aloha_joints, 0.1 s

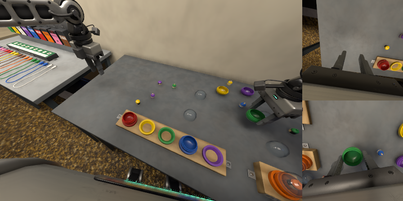R joints 113 74 -121 110 -87 80 -60, 392 -360 85, 0 -1 -100, 100 8 0, 58. L joints 120 55 -123 92 -73 83 13, 469 330 157, 0 0 -100, -30 -95 0, 40. Torso joints 412. Base. Head 10 51. Camera 115 13 430, 62 11 -77, 18 -98 0
[2.099, 0.965, -2.150, 1.601, -1.283, 1.441, 0.227, 0.36, 1.964, 1.283, -2.105, 1.917, -1.524, 1.393, -1.045, 0.53, 0.412, 0.000, 0.000, 0.000, 0.176, 0.885]

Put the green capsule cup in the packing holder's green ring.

[2.100, 0.966, -2.150, 1.601, -1.283, 1.440, 0.227, 0.36, 1.943, 1.226, -2.076, 2.062, -1.531, 1.378, -0.707, 0.48, 0.412, 0.000, 0.000, 0.000, 0.173, 0.883]
